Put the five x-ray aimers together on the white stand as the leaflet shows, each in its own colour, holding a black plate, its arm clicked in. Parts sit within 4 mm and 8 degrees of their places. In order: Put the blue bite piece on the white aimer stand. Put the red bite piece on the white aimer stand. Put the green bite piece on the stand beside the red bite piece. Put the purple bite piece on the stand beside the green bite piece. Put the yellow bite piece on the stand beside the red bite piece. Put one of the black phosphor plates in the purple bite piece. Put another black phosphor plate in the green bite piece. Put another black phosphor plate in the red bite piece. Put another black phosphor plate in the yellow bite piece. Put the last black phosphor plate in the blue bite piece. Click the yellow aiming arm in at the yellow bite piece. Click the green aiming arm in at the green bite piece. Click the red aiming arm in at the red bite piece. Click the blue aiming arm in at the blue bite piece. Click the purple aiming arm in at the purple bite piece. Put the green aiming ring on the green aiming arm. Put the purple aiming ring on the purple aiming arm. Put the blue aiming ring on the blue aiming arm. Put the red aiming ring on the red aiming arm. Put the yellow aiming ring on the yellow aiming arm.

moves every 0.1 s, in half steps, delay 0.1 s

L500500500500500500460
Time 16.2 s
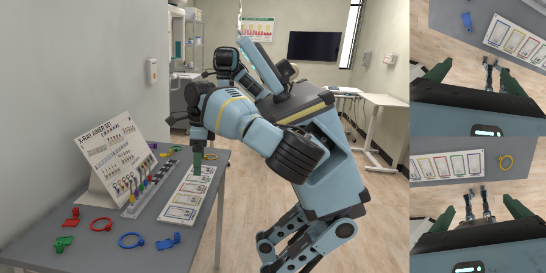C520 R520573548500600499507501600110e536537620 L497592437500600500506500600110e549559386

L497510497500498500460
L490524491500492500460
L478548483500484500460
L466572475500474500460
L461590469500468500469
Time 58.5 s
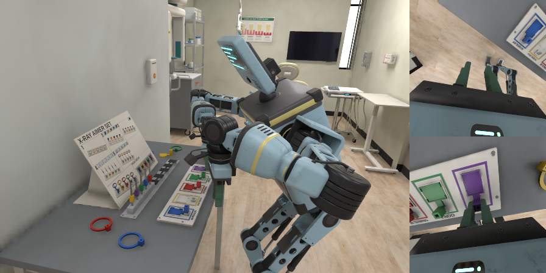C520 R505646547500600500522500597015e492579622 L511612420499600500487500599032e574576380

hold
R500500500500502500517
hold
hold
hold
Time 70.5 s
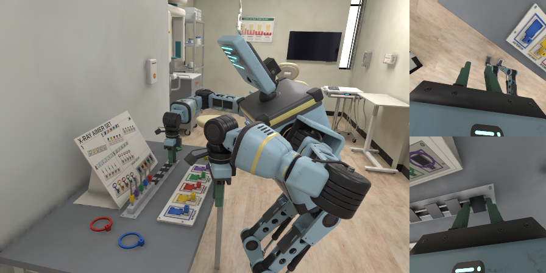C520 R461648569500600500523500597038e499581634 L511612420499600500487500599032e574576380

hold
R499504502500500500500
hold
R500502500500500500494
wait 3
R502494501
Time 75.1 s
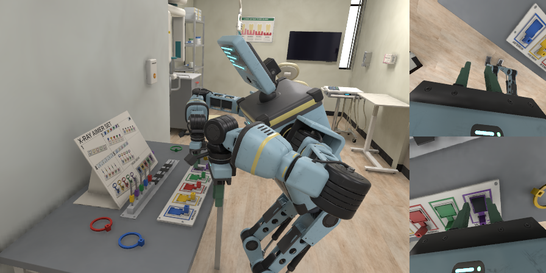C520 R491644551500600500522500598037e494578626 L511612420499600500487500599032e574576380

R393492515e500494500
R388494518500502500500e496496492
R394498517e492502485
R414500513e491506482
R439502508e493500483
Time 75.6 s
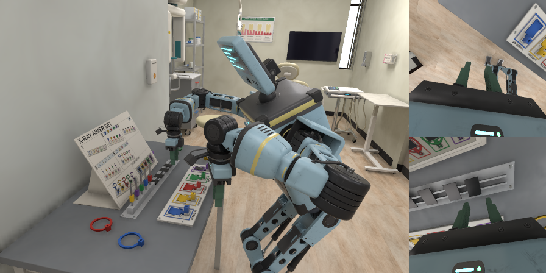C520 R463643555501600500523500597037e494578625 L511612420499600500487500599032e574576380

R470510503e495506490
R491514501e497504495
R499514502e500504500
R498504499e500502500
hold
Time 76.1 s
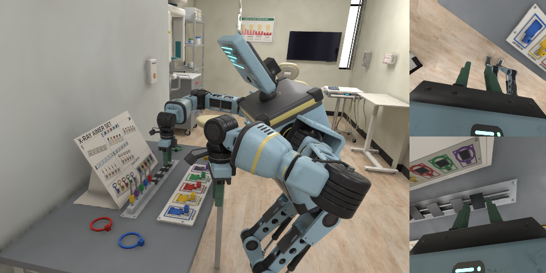C520 R457645556500600500523500597037e493579623 L511612420499600500487500599032e574576380

hold
hold
hold
R500508500
R499516502
R499516502
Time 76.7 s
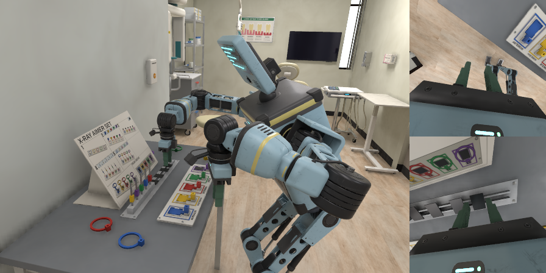C520 R457647556500600500523500597037e493581622 L511612420499600500487500599032e574576380

R500510500
hold
hold
R502502501500500500489
hold
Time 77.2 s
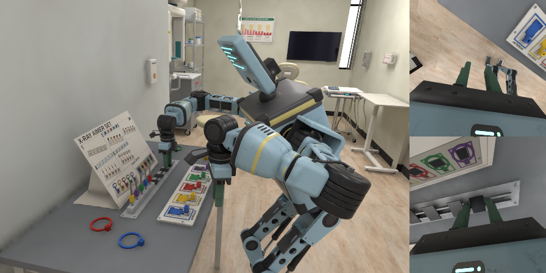C520 R457648556500600500523500597031e493581623 L511612420499600500487500599032e574576380

R500502500
hold
R500502500500500500495
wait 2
R503494499500494500500
R509484492500486500500
R532476472500466500500
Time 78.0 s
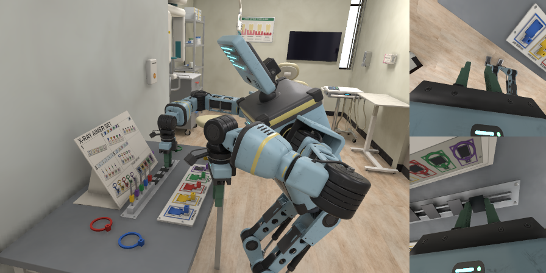C520 R457647556500600500520500598030e493581623 L511612420499600500487500599032e574576380

R555478452500442500500
R563482446502424501500e489486474
R560488449501414498500e489488469
R551496457501410498500e490494472
R546502460501410498500
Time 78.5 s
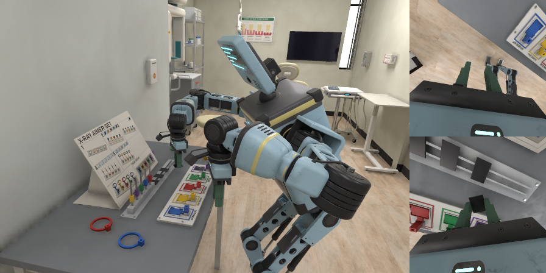C520 R472642543500600500456500590030e491578617 L511611420499600500487500599032e574576380

R554506454500412500500
R563506446498414499500
R563506446498428499500e488498452
R553504456500446500500e489498453
R534506473500466500500e494502473
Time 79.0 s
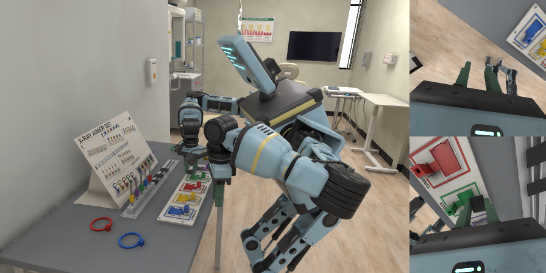C520 R487644530500600500406500534030e487579607 L511612420499600500487500599032e574576380

R514512490501484498500
R503510499
R500506500
hold
hold
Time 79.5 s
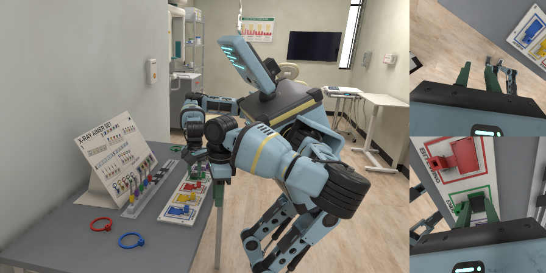C520 R490646527500600501403500523030e486580603 L511612420499600500487500599032e574576380

hold
R500506500497500501500
R500510500
R500508500
R500504500
hold
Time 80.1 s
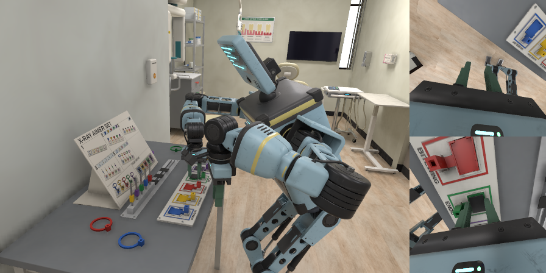C520 R490648528500600500403500523030e486581603 L511612420499600500487500599032e574576380

hold
hold
R500500500500500500510
R500500500500500500507
hold
hold
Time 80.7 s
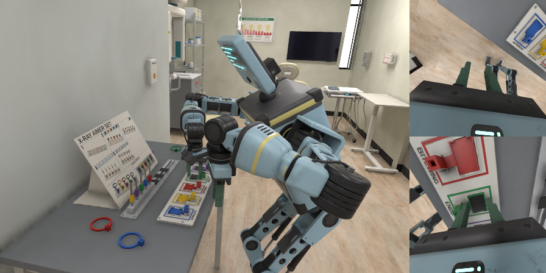C520 R490648528500600500403500523038e486581603 L511612420499600500487500599032e574576380

hold
hold
R498490499500504500500
R491480503500512500500
R461482517500534500500
R434490530500556500500
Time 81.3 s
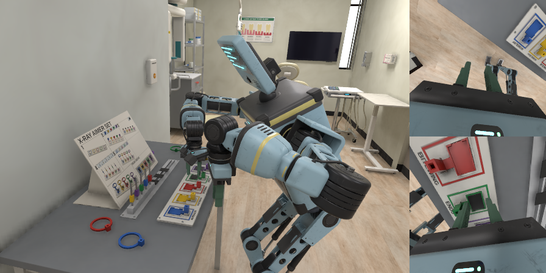C520 R488645528500600500405500530037e487580604 L511612420499600500487500599032e574576380

R429494533500576500500
R437496529500588500500e505494518
R449496522500592500500e504490514
R457496518500594500500e502496507
R444498525500592500500e502500507
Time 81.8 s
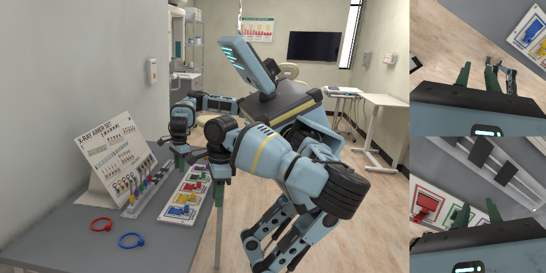C520 R471643536500600500454500589037e488579610 L511612420499600500487500599032e574576380

R429498533500588500500e504500514
R429498533500574500500e502500507
R439500527500554500500
R464506516499530502500
R488514505499512502500
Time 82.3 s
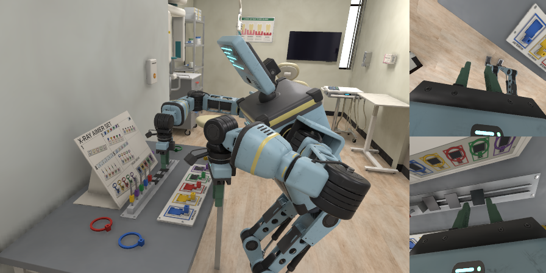C520 R454643544500600500520500598037e488579612 L511612420499600500487500599032e574576380

R499514502
R500508500
hold
hold
hold
R500508500
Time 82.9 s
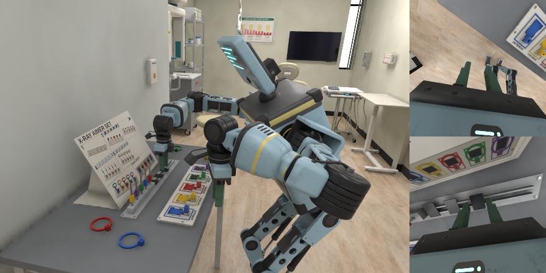C520 R454646544500600499523501597037e488580612 L511612420499600500487500599032e574576380

R500514500
R500514500
R500510500
R500506500
hold
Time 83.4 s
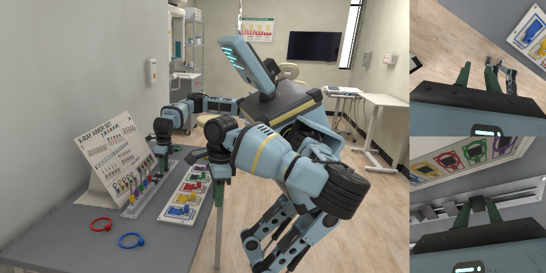C520 R454648544499600499523501597037e488582612 L511612420499600500487500599032e574576380

R500502500501500498489
hold
R500502500500500500500
hold
hold
R500502500500500500495
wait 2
R501494496500494500500
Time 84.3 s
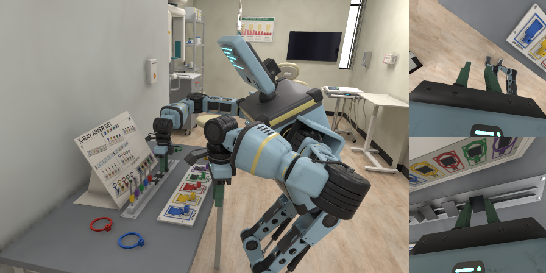C520 R454648544500600500523500597030e488582611 L511612420499600500487500599032e574576380

R508484488500486500500
R528478465500466500500
R549478442500444500500e493484469
R559480430500426500500e491482455
R557486430500414500500
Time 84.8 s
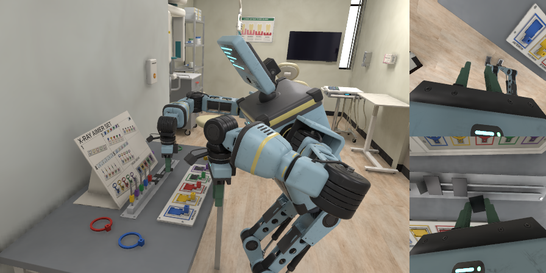C520 R461643535500600500490500599030e487580607 L511611420499600500487500599032e574576380

R553496437500408500500
R549502442500410500500
R554506433500410500500e494502439
R561508425500414500500e496498432
R557506430500428500500
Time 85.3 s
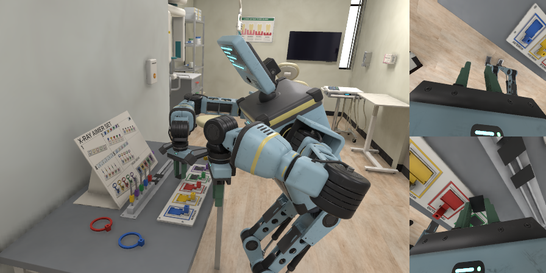C520 R477643516500600500418500557030e485579593 L511612420499600500487500599032e574576380

R547506443500446500500
R527508467500468500500
R510510486498484499500
R503510499
hold
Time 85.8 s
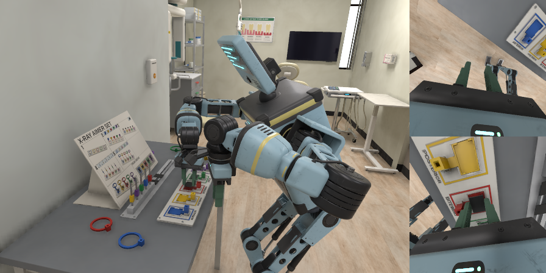C520 R485646505500600500403500523030e485581581 L511612420499600500487500599032e574576380

R500502500
hold
R500500500502500501500
hold
R500502500
